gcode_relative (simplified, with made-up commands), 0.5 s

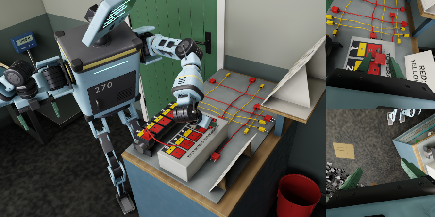R 321 -367 310, 0 0 -100, 0 100 0, 110. L 562 249 126, -16 70 -70, 97 23 0, 48. Base. Camera 1303 -342 936, -71 36 -60, 52 85 -11

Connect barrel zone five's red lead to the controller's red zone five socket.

T2 G91 G1 X-0.3 Y0.0 Z-6.7 A0.0 B0.0 C0.0 S17.7
